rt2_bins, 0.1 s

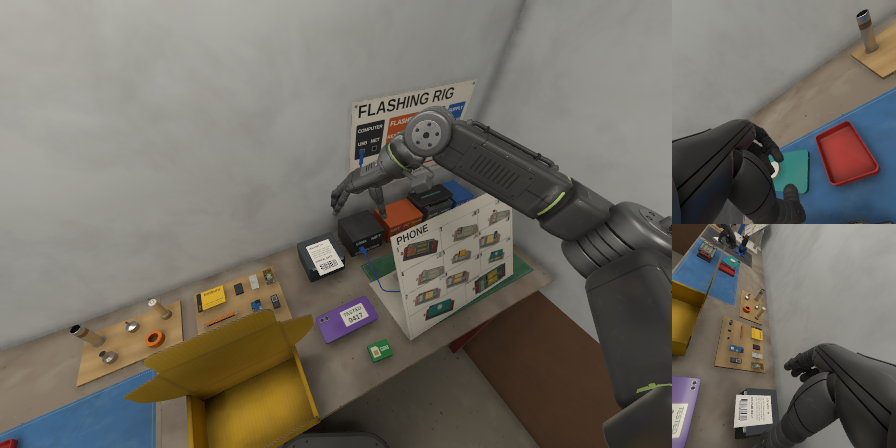R 508 -56 1095, 0 0 -100, 17 99 0, 81, tips 13 -10 103, 18 89 104, 3 90 105, -11 90 102, -24 88 86. L 67 695 868, -1 0 -100, -74 -67 0, 16, tips 14 -19 91, 14 -60 92, 6 -36 62, -8 -34 56, -18 -33 50. Base. Camera 132 0 1455, 69 -1 -72, -2 -100 0

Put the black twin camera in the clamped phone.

0 128 128 128 128 128 128 0 128 128 128 128 128 128 128 128 128 128 128 128 128 128 128 145 117 132 128 128 116 202 128 128 128 128 128 128 128 128 128 128 128 128 128 128 128 128 128 128
